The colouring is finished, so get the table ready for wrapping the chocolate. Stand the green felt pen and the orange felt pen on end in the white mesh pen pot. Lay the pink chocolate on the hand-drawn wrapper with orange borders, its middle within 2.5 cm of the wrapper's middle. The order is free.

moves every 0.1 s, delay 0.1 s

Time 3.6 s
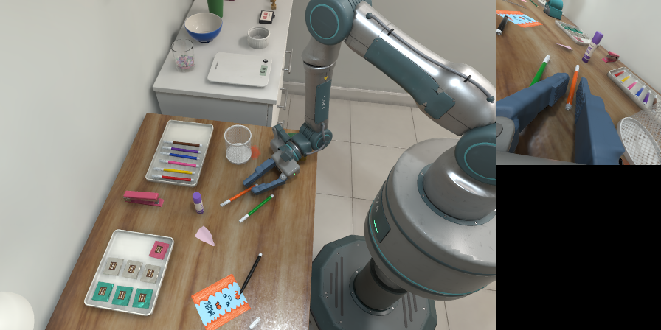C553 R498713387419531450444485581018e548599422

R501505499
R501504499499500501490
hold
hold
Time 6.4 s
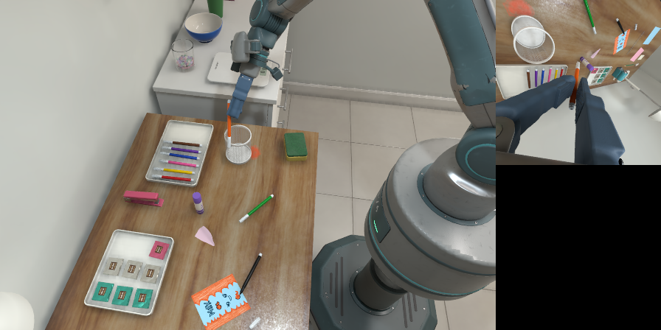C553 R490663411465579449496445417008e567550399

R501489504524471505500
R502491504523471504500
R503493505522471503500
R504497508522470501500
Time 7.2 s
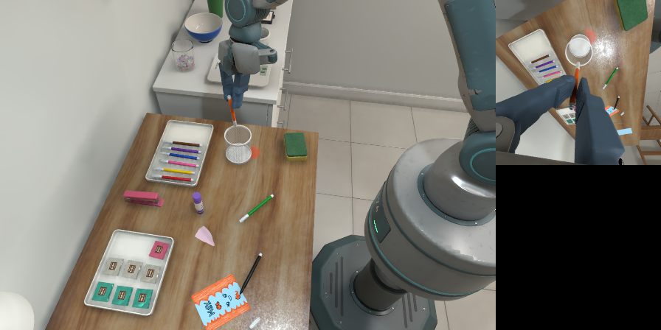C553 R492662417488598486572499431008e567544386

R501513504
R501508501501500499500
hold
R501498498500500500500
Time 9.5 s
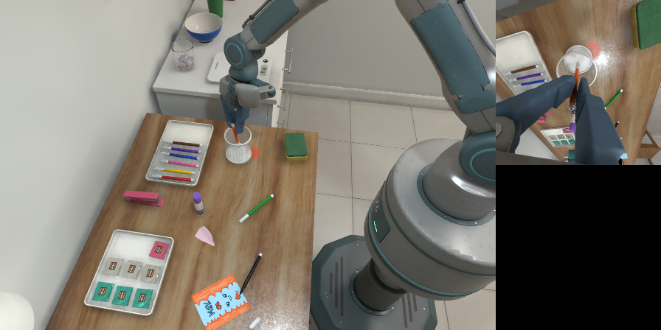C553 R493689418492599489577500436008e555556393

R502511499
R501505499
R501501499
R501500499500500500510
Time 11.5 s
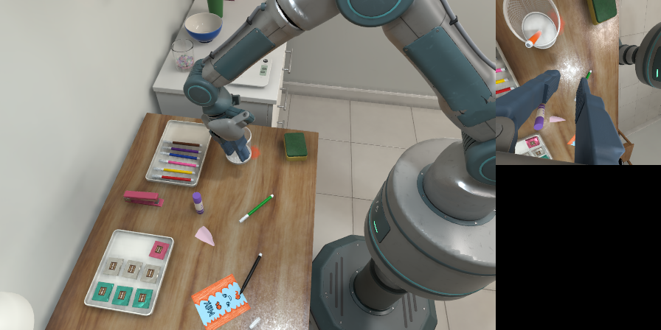C553 R498683389537593499575470441032e543561373

R510514463527495474500
R509518467530494477500
R507524471532494480500
R506530476532494484500
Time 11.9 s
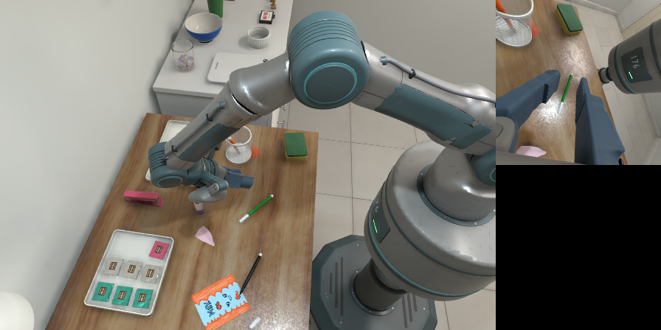C553 R502689373568565534566467433032e527582353

R505532484527495489500
R504531491520496493500
R503525497511498496500
R502518500
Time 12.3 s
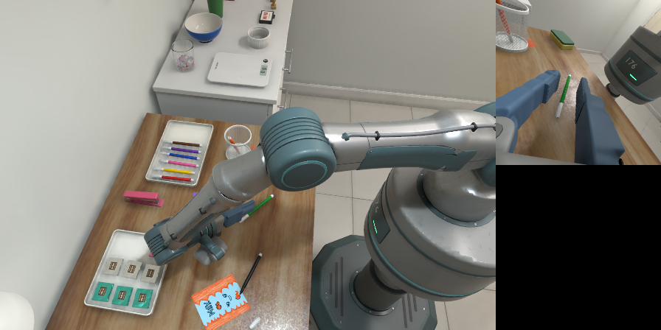C553 R503702365573534559567484427032e520612338

R502509501
hold
hold
hold
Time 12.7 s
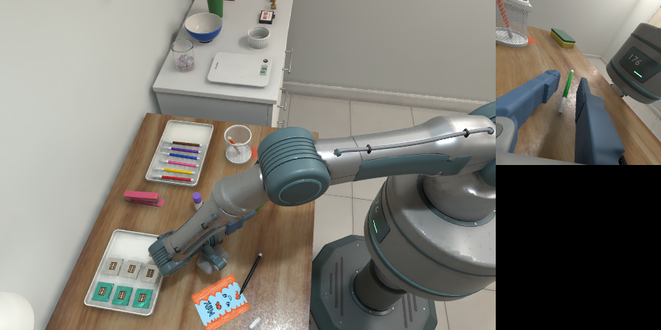C553 R503707365573530561567485427032e520618337

hold
R501499501
R501499502
hold
R501499502
hold
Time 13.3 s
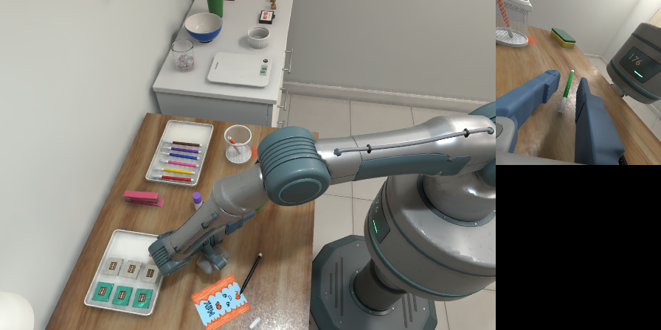C553 R503707365573531561567485427032e520618337

hold
R501503502500500500486
R500507504
R500511504
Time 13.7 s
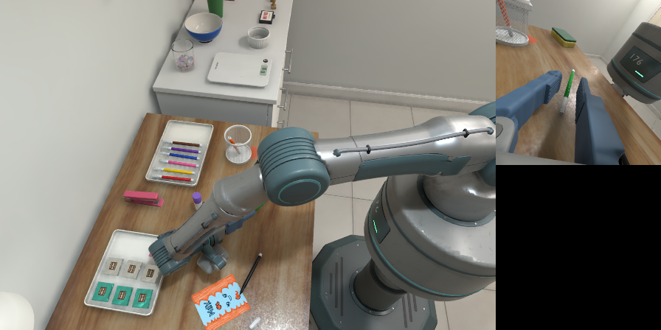C553 R503708366573531561567485427020e519619337

R500513504
R501512503
R501509501
R501506500
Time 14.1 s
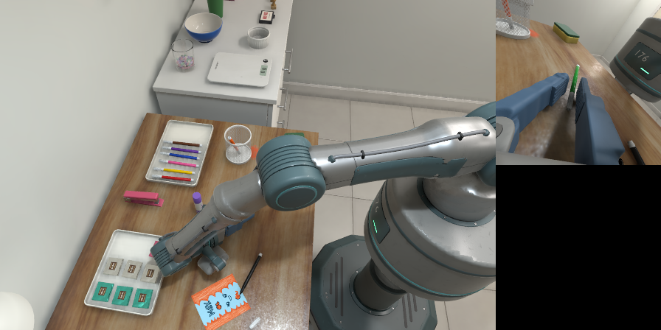C553 R502714367574530561567485427018e519625338

R501504500
R501504500500500500490
hold
hold
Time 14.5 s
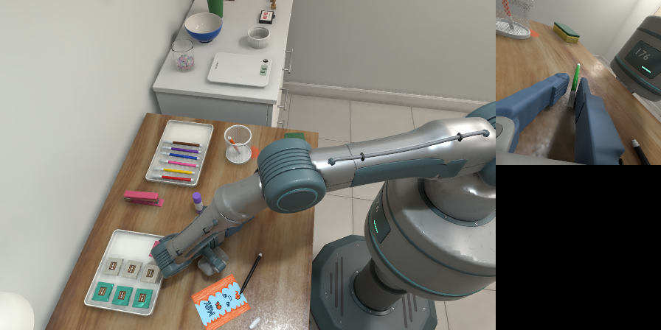C553 R502714367573529561567487427017e519627338

R502503499
R503502499498500500500
hold
R502502499499500500497
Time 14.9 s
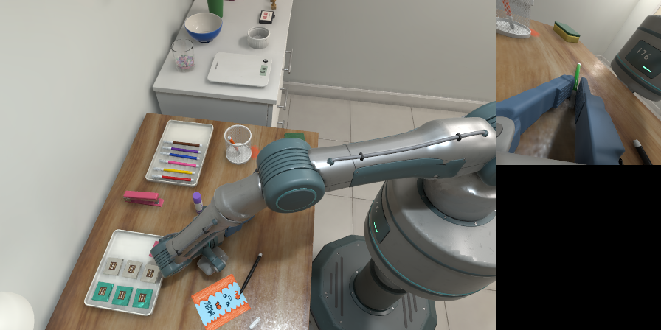C553 R502715367573530561566486427009e519627338

R502501499499500500506
hold
hold
hold
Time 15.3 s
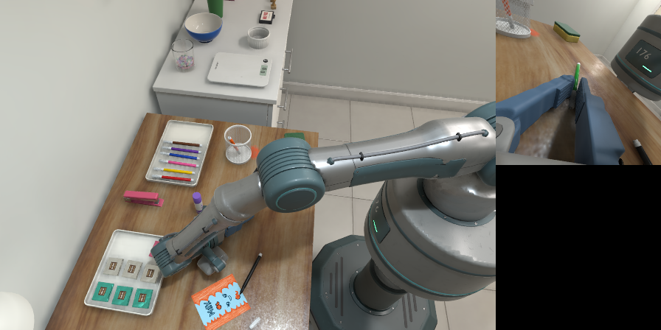C553 R502715367573530561566487426008e519627338

hold
R502492499
R502480500
R500462503497501501500
R497450507494502503500
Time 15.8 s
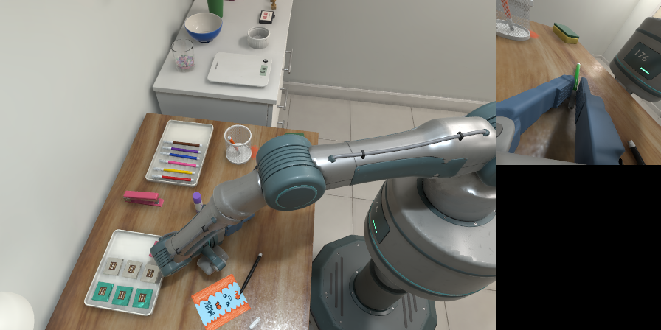C553 R502711367573530561567486427008e519623338

R495444513487504507500
R493444519479506511500
R493446526474507515500
R494449530473506518500
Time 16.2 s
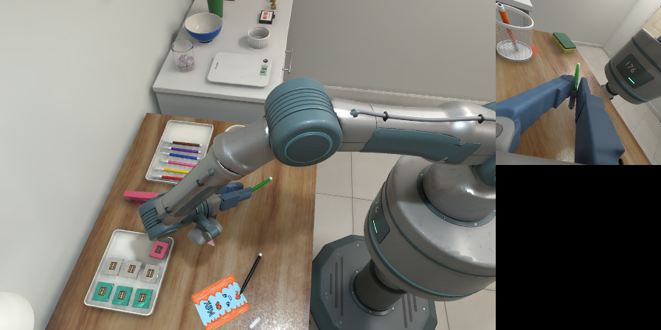C553 R500690372572548550565478427008e523594346

R495453535473505521500
R496457540474505524500
R498463546476504528500
R500468549479503531500
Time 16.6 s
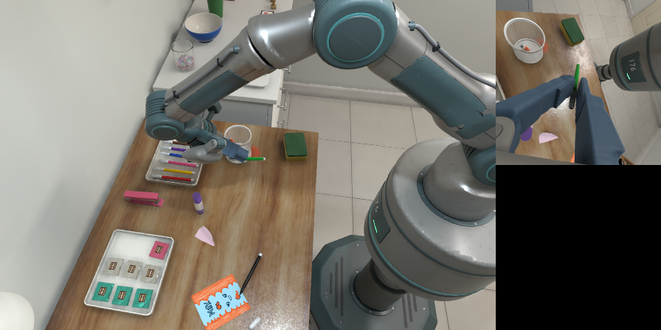C553 R498670386555582518567469433008e540563365

R501475552483502534500
R499484553488501535500
R496498548494500529500
R494510538499500520500
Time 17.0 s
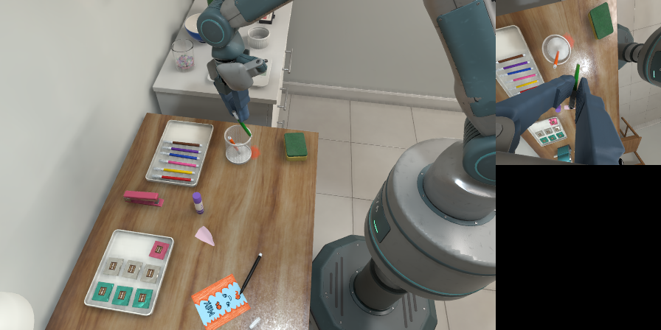C553 R497660408510599491577487437008e563545381

R494517522501500510500
R497516508500501503500
R499509500
hold
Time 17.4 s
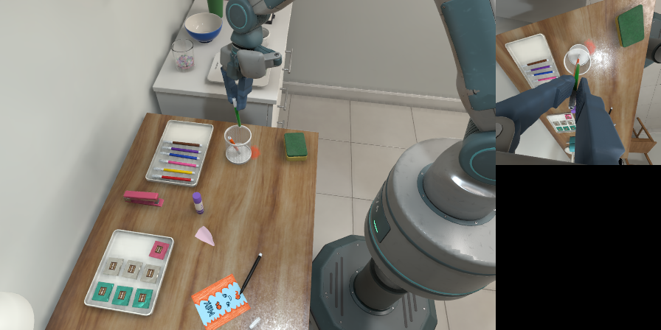C553 R495666420491599489577500436008e566545387

hold
hold
hold
R500500497
R500499496
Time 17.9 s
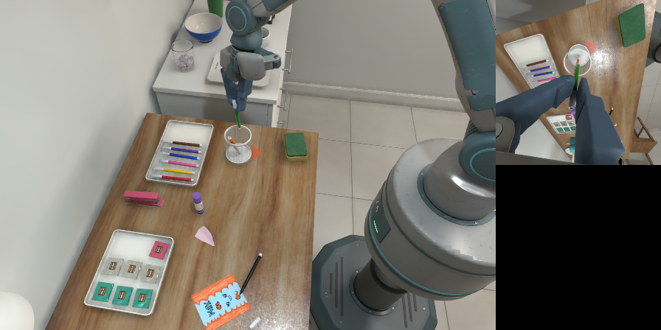C553 R495666420491599489577500436008e566546388

hold
hold
R501501499
R502508498
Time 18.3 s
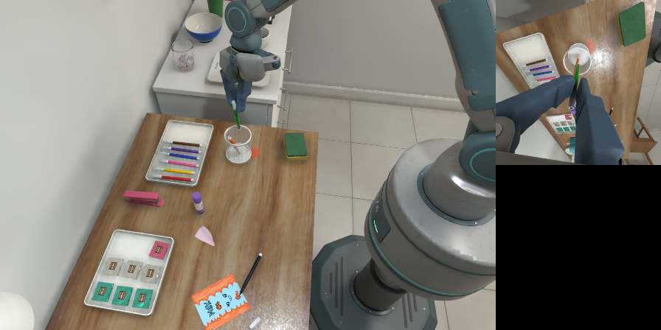C553 R494666419491599489577500436008e565546387

R503518497
R503529498
R502537498
R502540499
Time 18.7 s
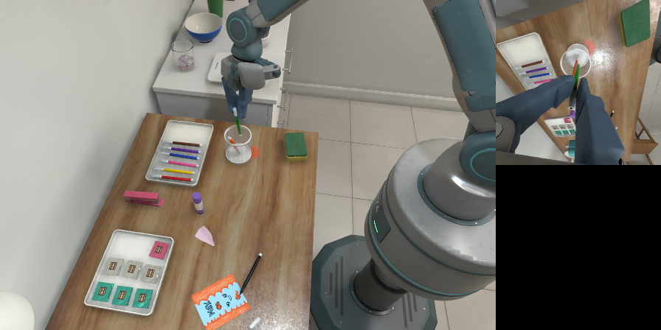C553 R495674419491599489577500436008e562548389

R501537499
R501529499
R501521499
R501513499
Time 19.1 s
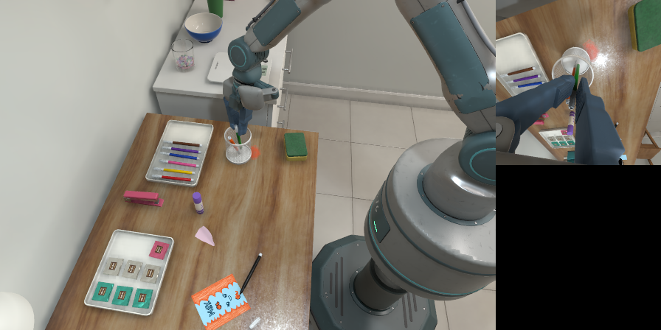C553 R495690419491599489577500436008e556556393

R501508499
R501503499
R501500499500500500510
hold
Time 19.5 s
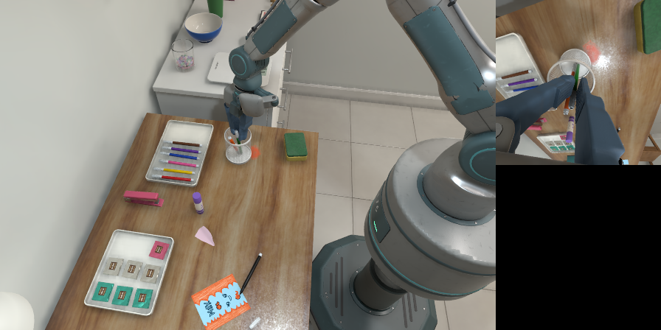C553 R495695419491599489577500436008e554559394

hold
hold
hold
hold
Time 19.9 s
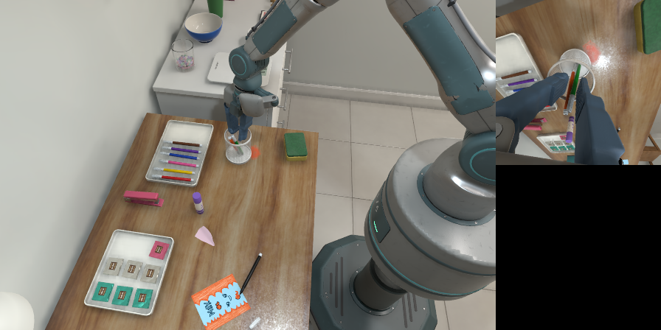C553 R495695419491599489577500436018e554559394

hold
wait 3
R501489499501499501500
R499477498502500503500
R496461493503503506500
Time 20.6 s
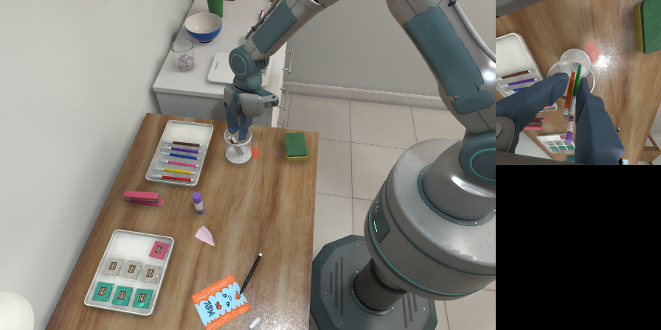C553 R495694419491599489577500437018e555558394

R491452486503506509482
R483452474502509512500
R476460462501510513500
R470473453499511513500
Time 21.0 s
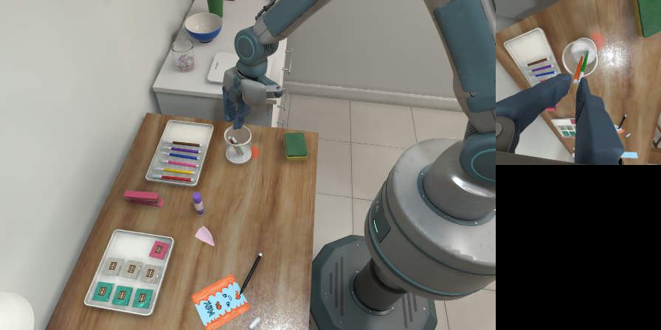C553 R491676413477597495571513431004e564546385

R467484449497513512500
R467492447496514511500
R467496445495515511500
R467498445495516512500
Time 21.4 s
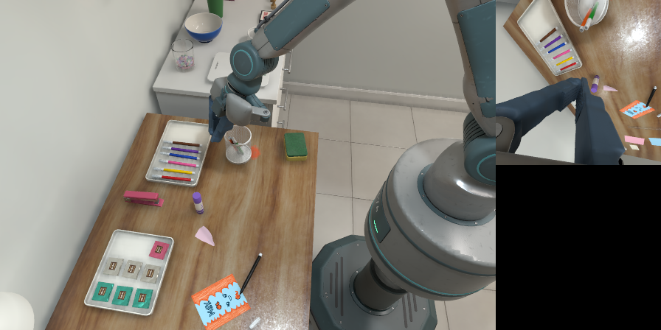C553 R477668392460592498554522418000e566541372

R467498446494517512500
R466497446493517512500
R466498446492517513500
R466501445491517513500
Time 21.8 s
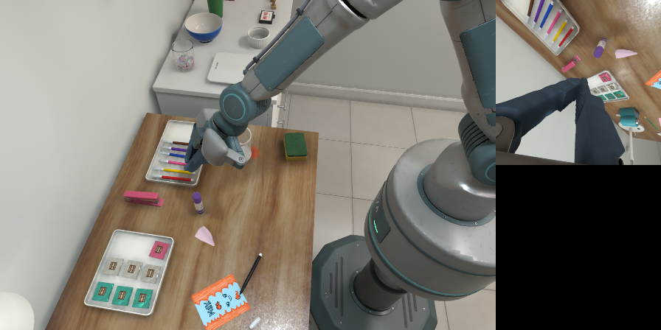C553 R463668369446584503528521406000e561543361

R466506445490516513500
R469520450489515511500
R474534459490514509500
R482547471492514507500
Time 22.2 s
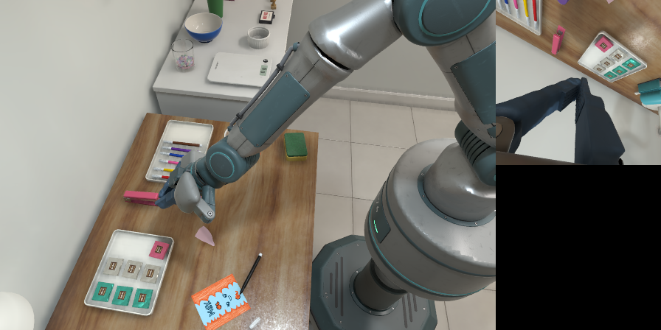C553 R450672347434575507501510401000e551550348

R490554483494514504500
R496553493496512502500
R500546499497510501500
R502533501499506500500
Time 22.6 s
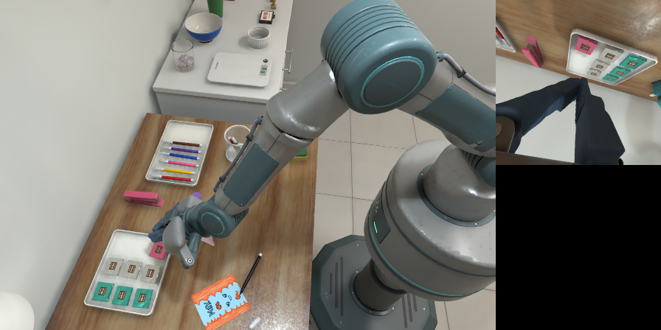C553 R444694338432572514481501402000e538567339

R502521502
R502510501500501500500
hold
hold
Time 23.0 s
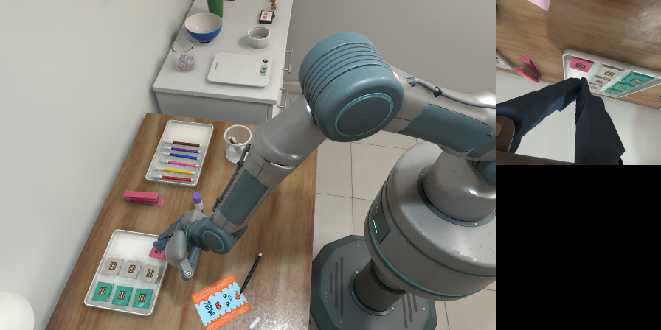C553 R444705338433572518475500403000e533575336

hold
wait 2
R501499503
hold
hold
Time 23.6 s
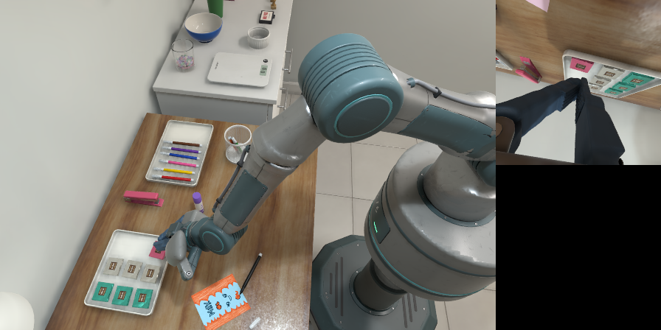C553 R444705339433572518474500403000e533575337

hold
R503504503
R504511505500499500500
R504515505
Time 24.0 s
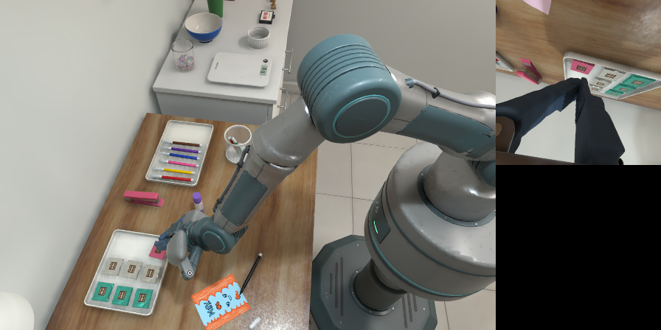C553 R445706339433572518475500403000e532576337

R503515503
R502512502
R501507501
R500504501
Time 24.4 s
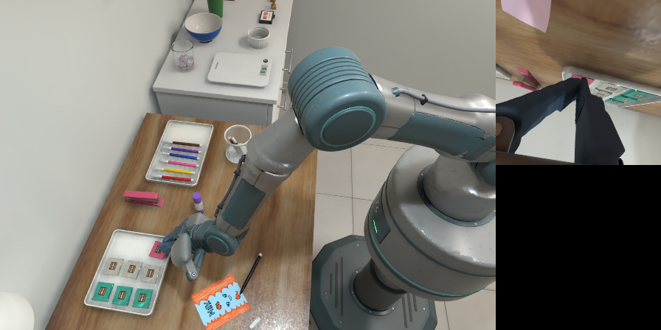C553 R445713340433572518475501403000e530581337

R499502501
R496501503
R493500503
R492499503
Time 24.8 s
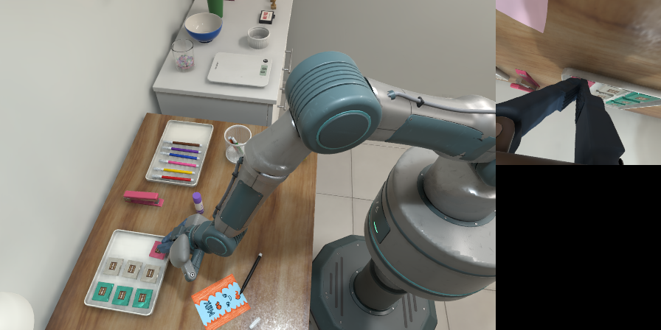C553 R444714341433572518475501403000e529583337

R492498503
R492499503
R492498503
hold
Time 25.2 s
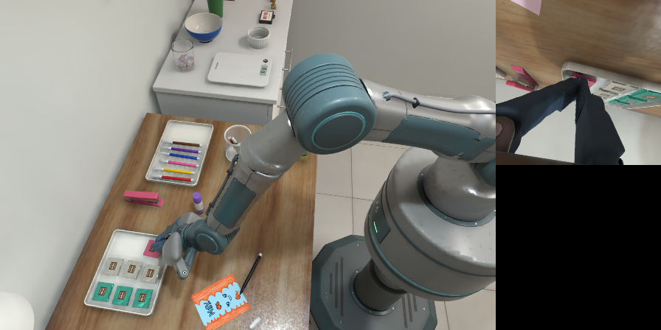C553 R439714342433572517475500403000e528584339

hold
hold
hold
R499492501499500501540
R498485501497502501540
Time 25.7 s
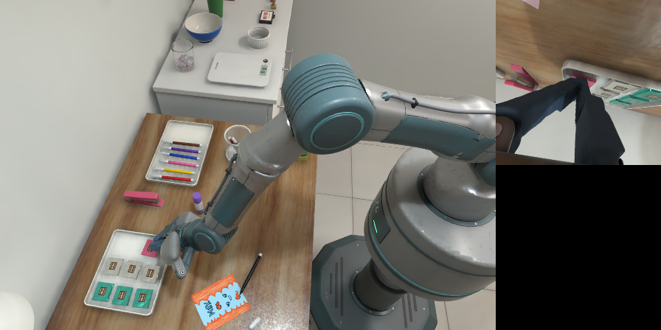C553 R439714342433572517475500403000e528585339

R497485500488508499540
R497489500478513497533
R496492500473517495500
R497494500472519493500
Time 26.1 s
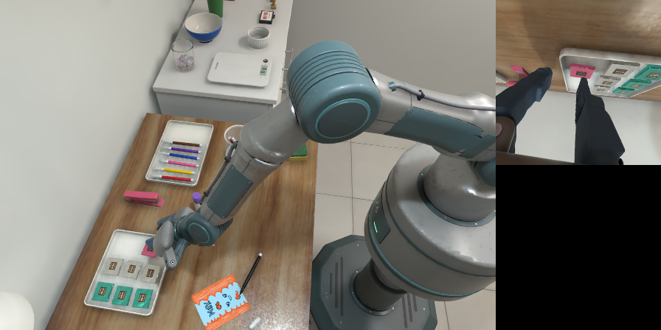C553 R437709342435575512465484408045e529580342

R498495499479514494500
R499496499488508496500
R500497500493505497500
R501498501493505498500
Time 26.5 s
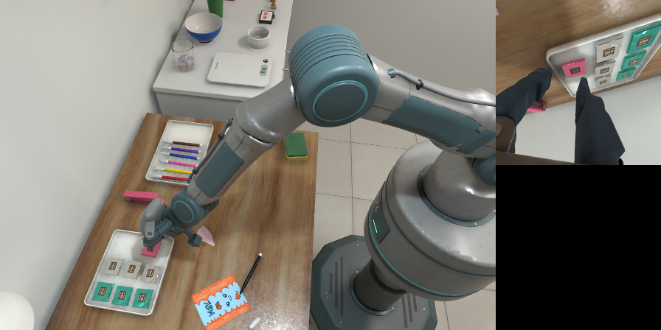C553 R436707341443582501445463426045e530579346

R500498500493505498500
R500498500493505498500
R501499501493505498500
R501498501493506497500
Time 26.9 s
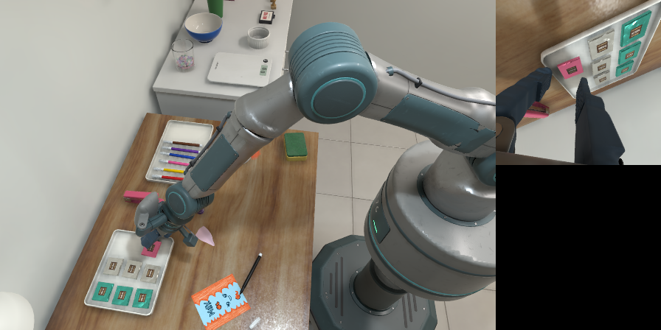C553 R435707341446584496438457434045e529579348

R500497500487511494500
R498496499479518489500
R497497500476522486500
R495496500475523485500
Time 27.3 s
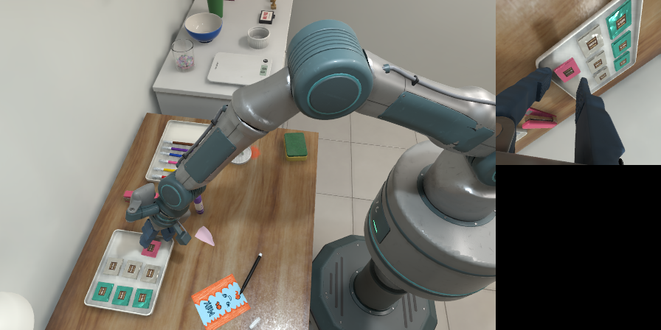C553 R434706341453588488424453455045e529580351

R495496499477523484500
R495495499479523483500
R495496498482521483500
R494496499485518485500
